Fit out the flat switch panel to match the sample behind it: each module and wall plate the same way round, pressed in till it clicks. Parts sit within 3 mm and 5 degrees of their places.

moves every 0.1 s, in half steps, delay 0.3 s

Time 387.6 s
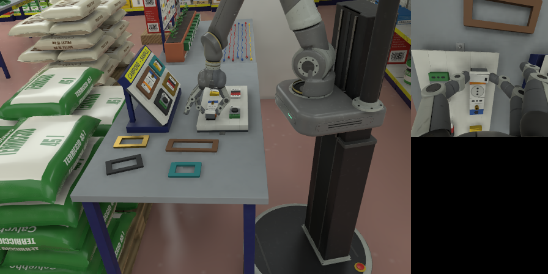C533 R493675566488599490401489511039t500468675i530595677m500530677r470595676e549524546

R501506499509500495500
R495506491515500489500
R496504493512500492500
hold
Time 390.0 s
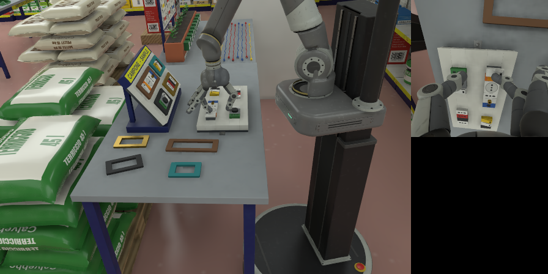C533 R502673565507600499401507511053t500460676i530620661m500537678r470623658e548523538

R500518500i500502498m500504502
R501520499m500506503r500503497
Rm500507503
Rm500507503
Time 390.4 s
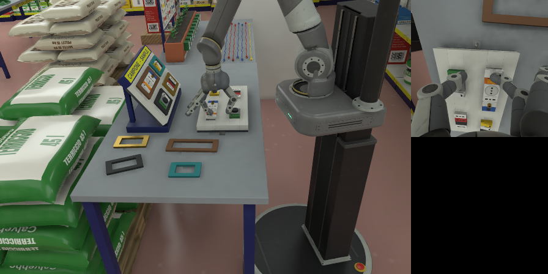C533 R502676565506600499401506511050t500460676i530623659m500533676r470622659e545524539

Rm500508503
R503510500m500508503
R503508500m500509503
R503488500m500510504
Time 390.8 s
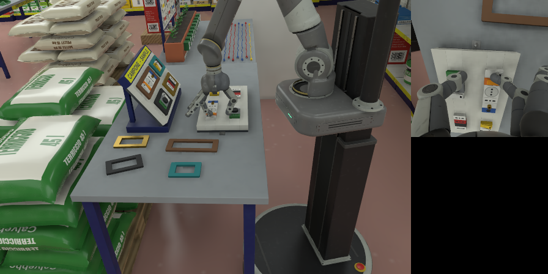C533 R502677565505600500401505511051t500460676i530623659m500534677r470622659e544525539

R501468499
R500458500m500502501
R500462500m500496498
R499478501m500494498
hold
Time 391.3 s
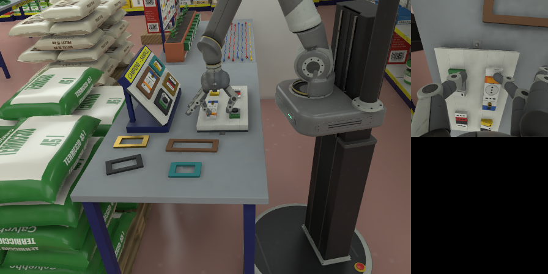C533 R502674565506600499401506511059t500460676i530623659m500543680r470622659e547523538

R500500500
hold
hold
Rt500487502i500502498m500512501r500503497
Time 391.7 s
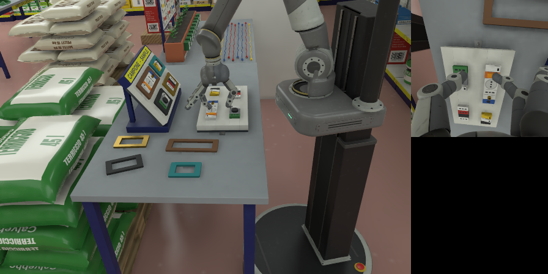C533 R502668565507600499401507511055t500460676i530623659m500539678r470622659e551522537

Rt500461501i500503497m500532500r500504496
Rt500436490i500501498m500561492r500501498
Rt500436482i500497500m500562486r500498500
Rt500452480m500543485
Rt500473485m500527486
